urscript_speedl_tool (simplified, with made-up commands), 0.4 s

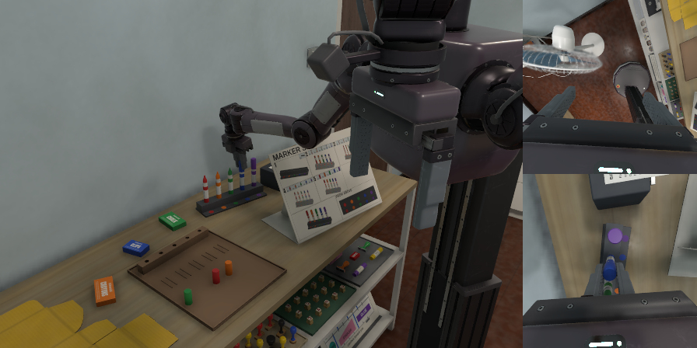R -82 708 1511, 13 98 14, 73 0 -68, 20. L 134 230 429, 0 100 0, -34 0 94, 110. Base. Camera 1647, -1 44 90, 100 1 0

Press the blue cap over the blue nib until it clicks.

right: speedl(in_tool([0.000, 0.002, -0.003, 0.00, 0.00, 0.00]), a=5)
right: rq_move(254)
left: speedl(in_tool([-0.002, -0.002, 0.000, 0.00, 0.00, 0.00]), a=5)
left: rq_move(0)
set_base([0.000, 0.000, 0.000])
